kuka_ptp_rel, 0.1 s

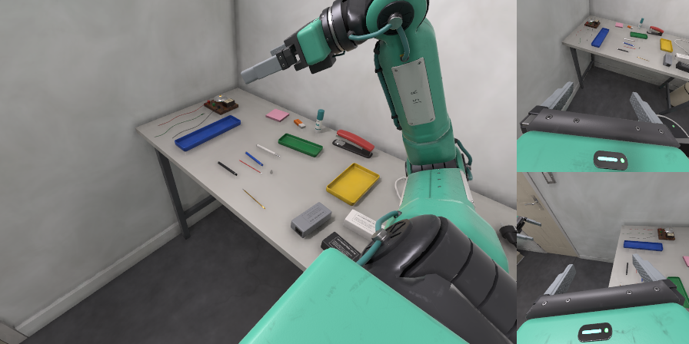R joints 23 68 34 133 -92 91 20, 439 -405 415, 82 28 -50, 33 -94 1, 110. L joints 64 35 -42 95 -85 71 -31, 667 91 279, 22 -81 -54, -97 -22 -7, 110. Torso joints 554. Camera 114 -61 573, 53 -53 -66, -71 -71 0

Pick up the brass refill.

R: PTP_REL {A1 0.04, A2 0.06, A3 -0.08, A4 0.04, A5 0.06, A6 -0.06, A7 0.13}
L: PTP_REL {A1 0.09, A2 -0.07, A3 -0.05, A4 -0.14, A5 -0.02, A6 0.06, A7 0.01}
